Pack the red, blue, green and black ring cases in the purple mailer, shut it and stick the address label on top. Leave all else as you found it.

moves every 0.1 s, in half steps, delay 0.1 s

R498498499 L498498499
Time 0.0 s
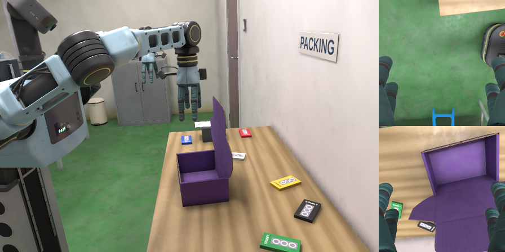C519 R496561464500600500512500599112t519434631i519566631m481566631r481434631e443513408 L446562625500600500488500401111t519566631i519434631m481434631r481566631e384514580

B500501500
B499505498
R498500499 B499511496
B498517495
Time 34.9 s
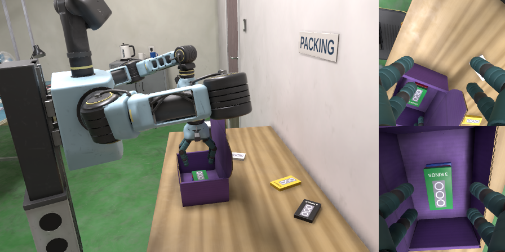C519 R499605473500600501400500498065t519459631i519541631m481540631r481460631e516536401 L494582537500600500586500552065t519541631i519459631m481460631r481541631e432545577

R505388361498528500500e444470349
R523402353498528500500
R539416351499528502500
R565436355499528502500
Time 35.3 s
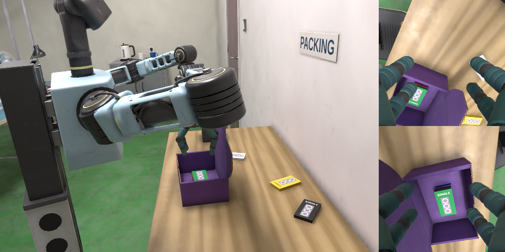C519 R501587451501600501401501513065t519459631i519541631m481540631r481460631e508531377 L494581537500600500586500552065t519541631i519459631m481460631r481541631e432545577

R589458362497528503500
R614488383496530501500
R634514405496530501500
R647544435498528499500
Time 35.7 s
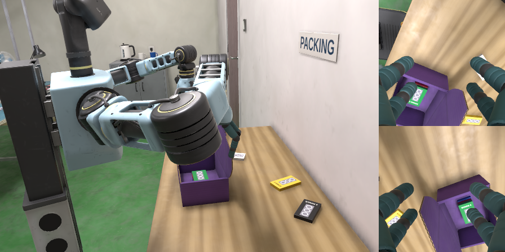C519 R515581431499600502404499528065t519459631i519541631m481540631r481460631e495537358 L494581536500600500586500552065t519541631i519459631m481460631r481541631e432545577

R653566460498526499500
R651586485497526497500e543500543
R647596505497526497500
R642604520497524497500
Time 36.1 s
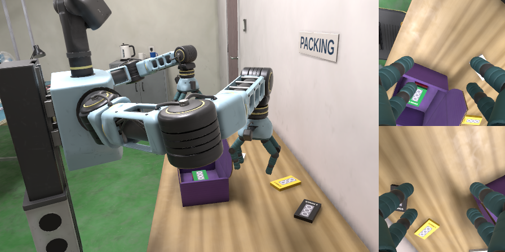C519 R539591425498600501409498542065t519459631i519541631m481540631r481460631e496540359 L494581536500600500586500552065t519541631i519459631m481460631r481541631e432545577

R640608529499524496500
R638608538499524496500
R633606541499522494500
R618592538499520494500
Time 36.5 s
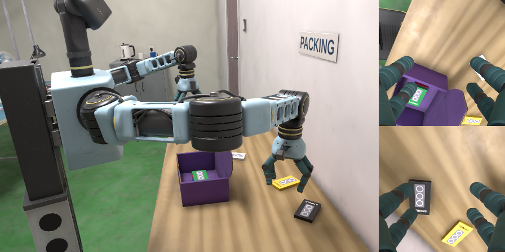C519 R561608429497600501416497554065t519459631i519541631m481540631r481460631e507541373 L494581536500600500586500552065t519541631i519459631m481460631r481541631e432545577

R598574533499516494500
R562548520
R533526511501506496500
hold
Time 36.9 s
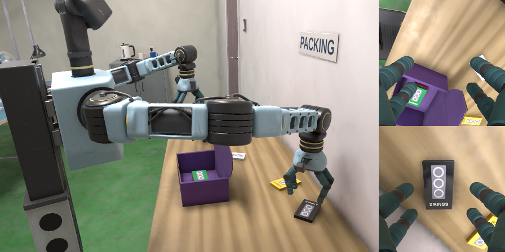C519 R576619434498600500420499560065t519459631i519541631m481540631r481460631e515547390 L494582537500600500586500552065t519541631i519459631m481460631r481541631e432545577

hold
hold
hold
R498526499500500498500
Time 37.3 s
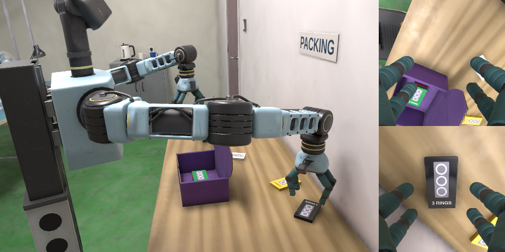C519 R577620434499600501421499561065t519459631i519541631m481540631r481460631e515548391 L494581536500600500586500552065t519541631i519459631m481460631r481541631e432545577

R495552497498500499500
R495572495
R495574497
R495554497500500498500
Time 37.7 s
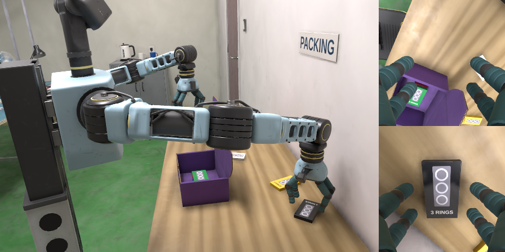C519 R577628434500600500421500561065t519459631i519541631m481540631r481460631e516551393 L494581536500600500586500552065t519541631i519459631m481460631r481541631e432545577

R496530499
hold
hold
hold
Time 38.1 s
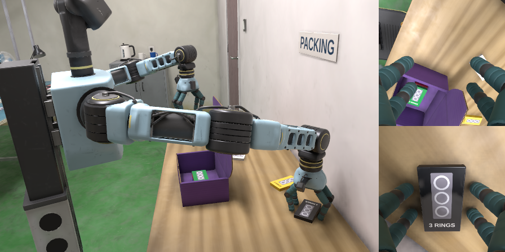C519 R577633434500600500421500561065t519459631i519540631m481540631r481460631e515554394 L493581536500600500586500552065t519541631i519459631m481460631r481541631e432545577

hold
R500502500t500512500i500489500m500489500r500511500
R500502502t500504500i500495500m500495500r500505500
Rt500503500i500493500m500493500r500506500
Rt500503499i500493499m500493499r500506499
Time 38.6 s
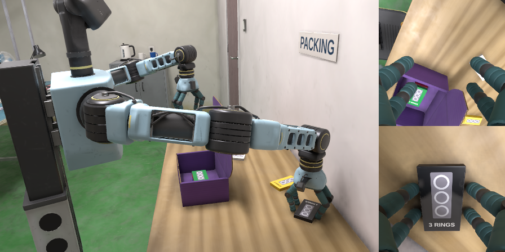C519 R577633434500600500421500561054t519466631i519536631m481536631r481465631e516554394 L493581537500600500586500552065t519541631i519459631m481460631r481541631e432545577

Rt500504500
Ri500494500m500494500r500505500
Rt500503500i500494500m500494500r500505500
R500500500r500504500
R500484498
R496466501500498500500
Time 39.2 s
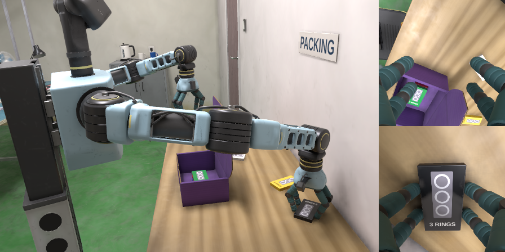C519 R577633434500600500421500561048t519468631i519532631m481533631r481469631e516554394 L493581537500600500586500552065t519541631i519459631m481460631r481541631e432545577

R484448510500490500500e499466486
R468438522500480500500
R460444530500476500500
R458458532498476500500
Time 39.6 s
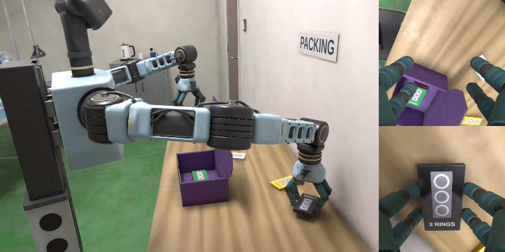C519 R576627435500600500418500557047t519468631i519532631m481532631r481468631e515550392 L494581536500600500586500552065t519541631i519459631m481460631r481541631e432545577

R471474523498482500500
hold
hold
hold
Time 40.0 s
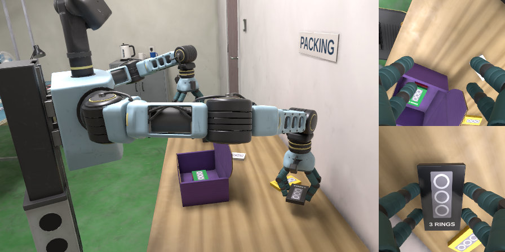C519 R571622440501600499412501548047t519468631i519532631m481532631r481468631e515546390 L494581537500600500586500552065t519541631i519459631m481460631r481541631e432545577

hold
B499500499
B492503493
B479508482
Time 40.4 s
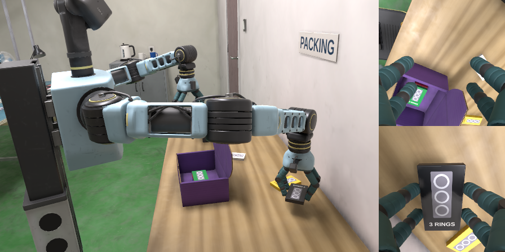C519 R570621439500600499412501548047t519468631i519532631m481532631r481468631e515546390 L494582536500600500586500551065t519541631i519459631m481460631r481541631e432545577

R492494500502500500500 B464514471
R487490499 B454518463
B449520458
B450519458
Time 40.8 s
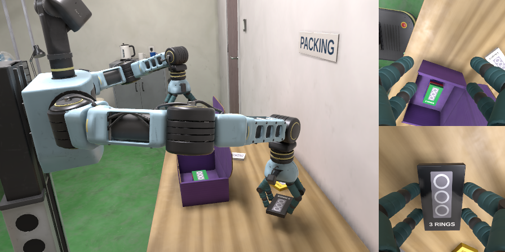C519 R550621424500600500417500556047t519468631i519532631m481532631r481468631e495546381 L483581527500600500590500543065t519541631i519459631m481460631r481541631e426545575

B456517463
B467513472
B481507484
hold
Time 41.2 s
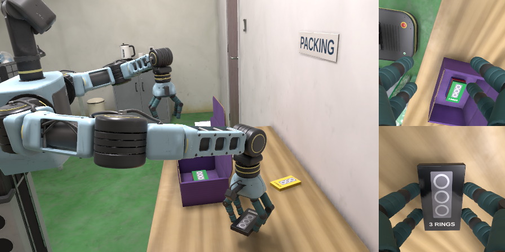C519 R527621409500600500423500564047t519468631i519532631m481532631r481468631e466547372 L471581519500600500594500534065t519541631i519459631m481460631r481541631e419545571

hold
hold
hold
hold
